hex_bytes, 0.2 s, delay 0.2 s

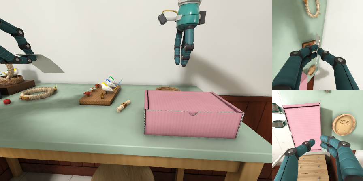R 145 41 407, 0 100 0, 8 0 100, 13, tips 0 -15 145, 12 15 146, -12 15 146. L -298 20 362, 7 56 83, 0 -83 56, 0, tips 0 7 146, 12 -7 147, -12 -7 147. Base. Head 5 19. Camera 223, 0 32 95, 100 0 0

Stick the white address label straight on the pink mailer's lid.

800800800800800800E5D8008008008008008008008008005997E8805831806802FFF800800800800800800800800800800800800800800
